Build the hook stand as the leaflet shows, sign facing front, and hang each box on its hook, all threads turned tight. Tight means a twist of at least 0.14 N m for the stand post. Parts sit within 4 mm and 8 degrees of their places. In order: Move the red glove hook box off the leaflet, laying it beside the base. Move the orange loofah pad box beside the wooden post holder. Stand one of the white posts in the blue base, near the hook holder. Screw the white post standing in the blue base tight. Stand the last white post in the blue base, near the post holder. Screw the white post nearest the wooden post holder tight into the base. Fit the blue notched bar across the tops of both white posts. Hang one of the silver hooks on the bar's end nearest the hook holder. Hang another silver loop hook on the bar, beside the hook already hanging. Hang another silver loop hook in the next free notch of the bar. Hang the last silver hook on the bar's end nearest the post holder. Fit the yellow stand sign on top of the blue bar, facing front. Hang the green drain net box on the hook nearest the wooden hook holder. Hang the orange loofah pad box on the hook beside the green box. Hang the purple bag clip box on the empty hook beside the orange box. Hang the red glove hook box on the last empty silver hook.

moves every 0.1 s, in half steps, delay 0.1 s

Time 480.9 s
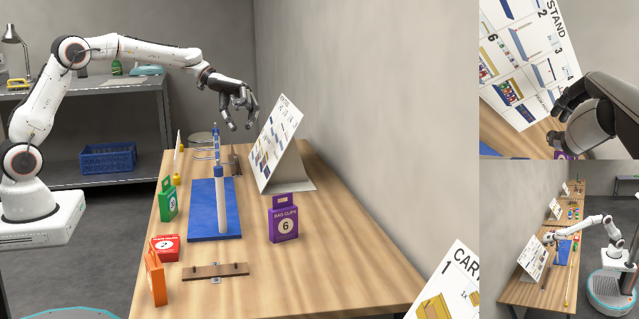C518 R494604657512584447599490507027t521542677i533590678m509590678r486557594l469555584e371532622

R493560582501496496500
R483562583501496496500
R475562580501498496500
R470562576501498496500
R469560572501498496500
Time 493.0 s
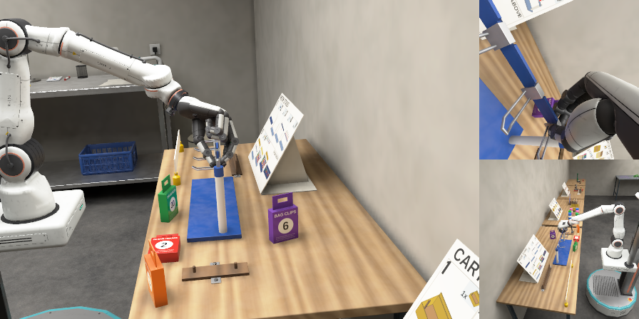C518 R478606571512583446599493512006t522553676i533580678m510580678r485561579l469560572e341515592

hold
hold
hold
hold
hold
Ri497484493m497482490
hold
hold
hold
hold
hold
hold
hold
hold
hold
hold
hold
Rt502535485
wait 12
Rt501535484i497484494m500483491
hold
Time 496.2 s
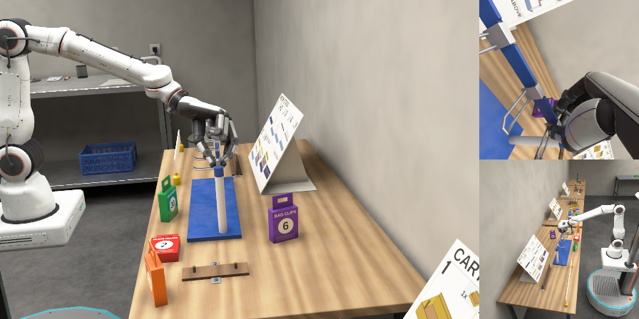C518 R478606571512583446599493512006t522553676i533580678m508580677r485561579l469560572e341515592

hold
R498500499
hold
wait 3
Rt501535485m497481490
hold
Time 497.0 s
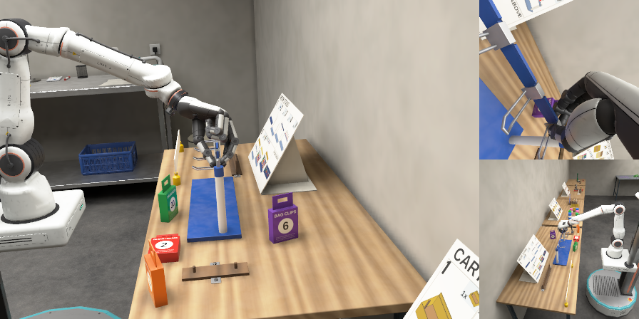C518 R478606571513583446599493512006t522553676i534580678m510581678r485561579l469560572e341515592

hold
hold
hold
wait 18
Rt500518494i499491497m501491496
Rt501500500i500499500m500499500
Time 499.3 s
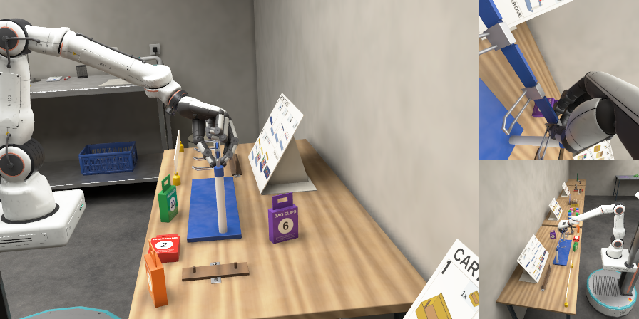C518 R478606571513583446599493512007t521553676i534580678m507581678r485561579l469560572e341515592

Rt500499500i500501500m500501500
Rt500499500i499502500m499502500
Rt500499500i500502500
Rt500498500i500503500m500503500
Rt500492500i500508500m500508500r500498505l501498505
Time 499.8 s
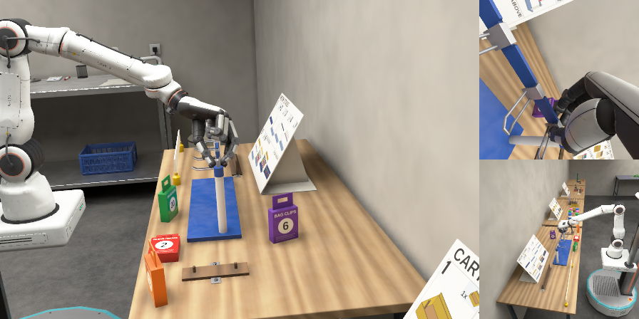C518 R478606571512583446599493512012t521550676i534583678m507583678r485561579l469560572e341515592

Rm501507500l500499505
Ri500505500r501498510l500497508
Rm501501500r501499507l500499503
R499488502m501500500r500500505l502497505
R497468508r500500503l502498504
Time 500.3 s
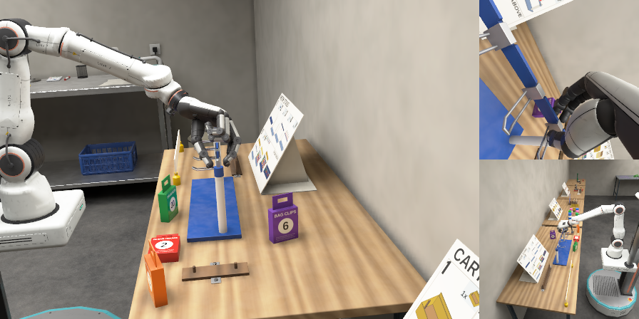C518 R478606571512583446599493512027t521543676i534590678m508590678r486558590l469557579e341515592

R496456530r499500503
R494462561501500498500l500500503
R491472588r500499502
R490476598501500496500
R491474602502500494500
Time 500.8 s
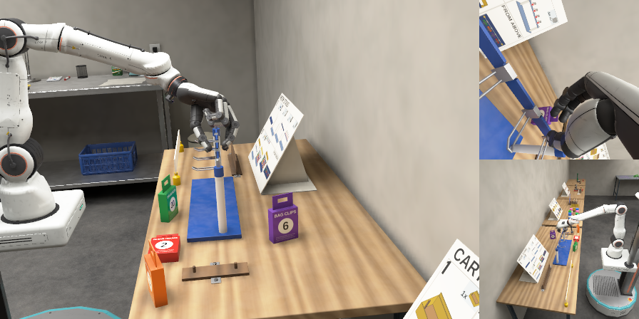C518 R477597589514583446599491512027t521542676i534590678m509590678r486557594l469555584e338515593

R489474602502500494500
R488476604502500494500
R488478604502500494500
R488480604502500494500
R488480604501500496500
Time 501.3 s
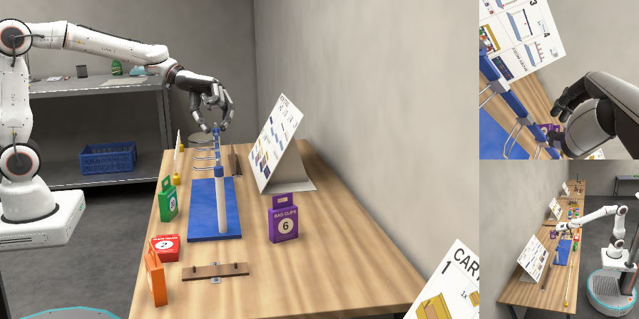C518 R474590617519582447598484511027t521542676i534590678m509590678r486557594l470555584e339515597

R488482604499500496500
R488484604499502496500
R488486604499502496500
R489490602497502495500
R487496606497500497500
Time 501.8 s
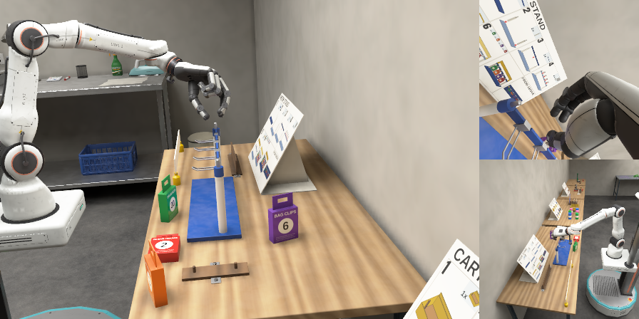C518 R470586646523580445597479510027t521542676i534590678m509590678r486557594l470555584e346517607

R487506601497500497500
R488522597495502496500
R493544589
R500566576496500499500
R505584553497500497500
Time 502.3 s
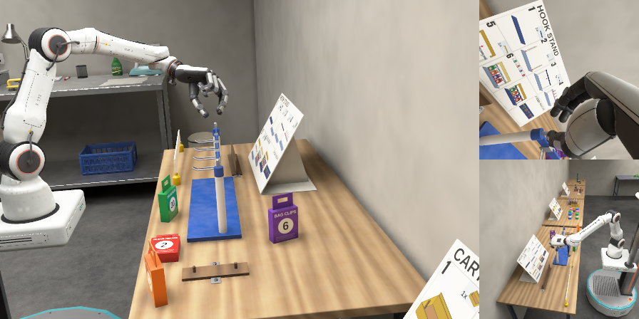C518 R468595671524577441597477510027t521542676i534590678m509590678r486557594l470555584e356525624

R509586530
R509576518
R506550506500500500500
R502522501
hold
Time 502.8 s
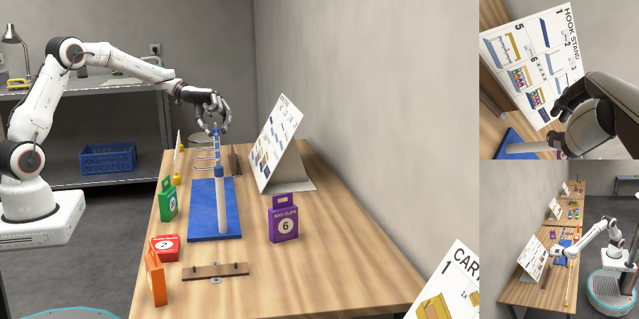C518 R470612676524576440597477510027t521542676i534590678m509590678r486557594l470555584e361531631

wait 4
R497498497
hold
hold
hold
B498502500
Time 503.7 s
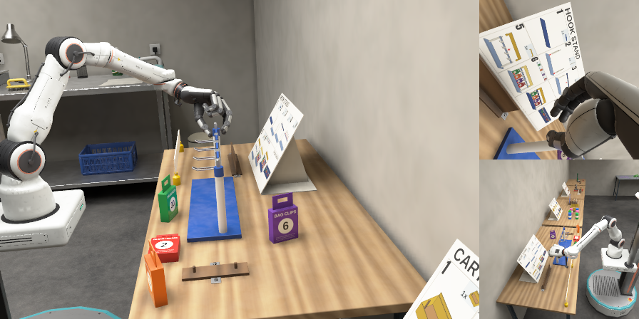C518 R470611676525576440597476510027t521542676i534590678m509590678r486557594l470555584e361531631

B492509500
B483519500
R496496501 B473529499
B466537499
B461543499
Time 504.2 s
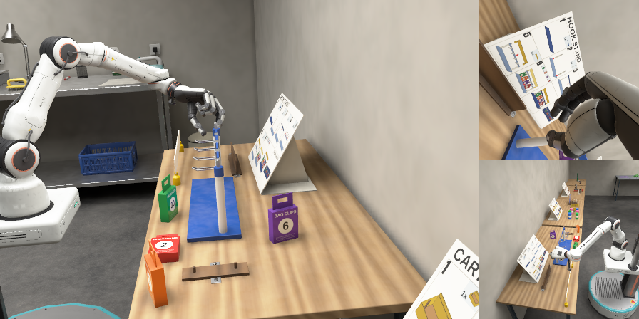C518 R458611686524577440597477509027t521542676i534590678m509590678r486557594l470555584e349530641

B460545500
B459545500
B460543499
B463540499
B468535500
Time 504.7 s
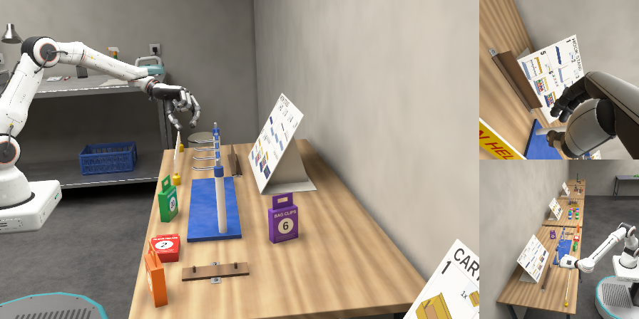C518 R436611705524576440597476509027t521542676i534590678m509590678r486557594l470555584e329531659

B476526500
B484518500
hold
hold
hold
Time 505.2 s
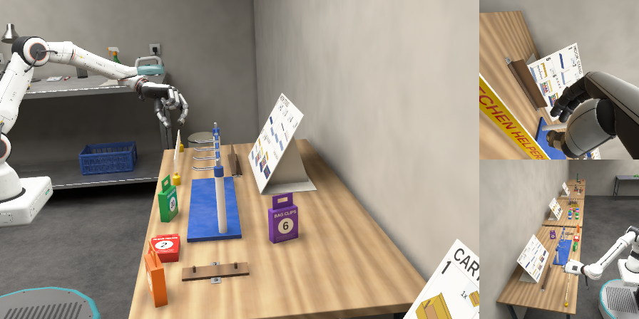C518 R426611714525576440597476509027t521542676i534590678m509590678r486557594l470555584e316530670

hold
hold
hold
hold
R497520497
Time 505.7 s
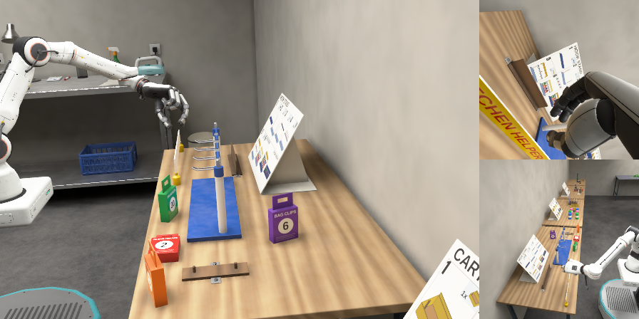C518 R426611714524576440597476509027t521542676i534590678m509590678r486557594l470555584e316531670

R496542499
R496550499498500499500
R498540499499500497500
R499526497
R497518497
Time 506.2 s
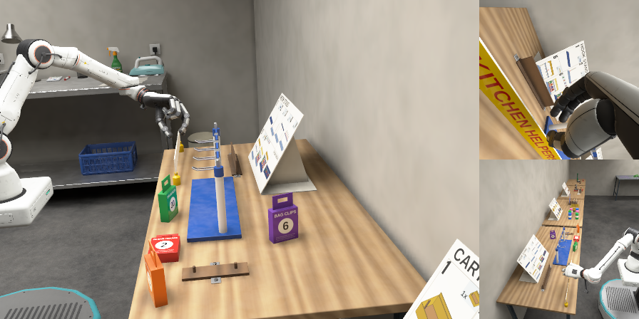C518 R426621715525576439597476509027t521542676i534590678m509590678r486557594l470555584e318533672

R497510497
hold
hold
hold
R501522498t500504500i500496500m500496500
R501546498
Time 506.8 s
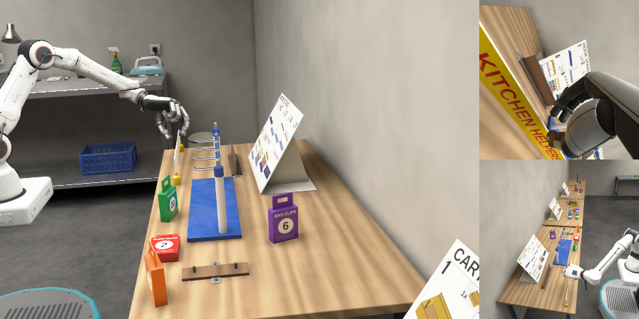C518 R426624714525576440596475509027t521542676i534590678m509590678r486557594l470555584e319534673

R499550497t501500500i500499500m500499500
R498534499t501506499i499496499m500497499r500500498l501500499
R498516499t500501500i500499500m500499500r499500500l501500500
Rt500504499i500496499m500497499r500500499
Rt501510497i499495498m500494498r500501497l500501497
